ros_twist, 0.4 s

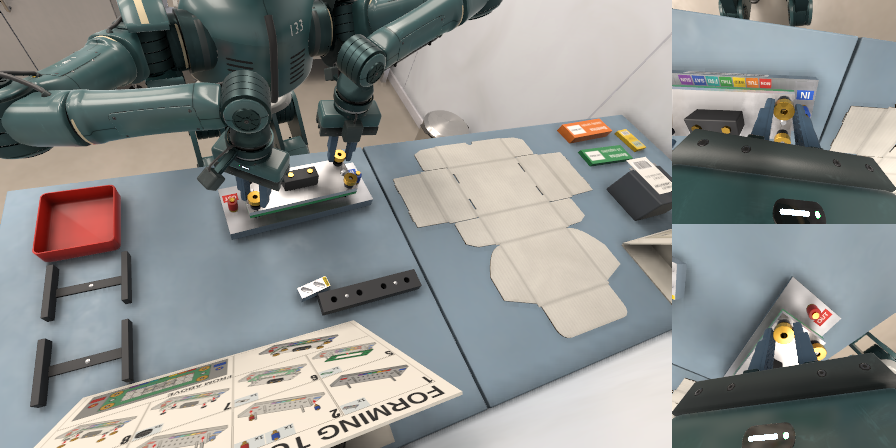R 404 -132 940, -2 2 -100, -71 -71 0, 27. L 358 68 940, -1 0 -100, 26 97 0, 27. Base. Camera 769 -238 1440, -43 36 -83, 45 88 16

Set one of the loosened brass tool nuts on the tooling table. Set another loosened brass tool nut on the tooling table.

right_twist: {linear: {x: -0.001, y: -0.001, z: 0.006}, angular: {x: 0.00, y: -0.04, z: 2.21}}
right_gripper: {position: 0.015}
left_twist: {linear: {x: -0.001, y: 0.001, z: 0.006}, angular: {x: 0.00, y: -0.02, z: 2.22}}
left_gripper: {position: 0.015}
cmd_vel: {linear: {x: 0.000, y: 0.000}, angular: {z: 0.000}}
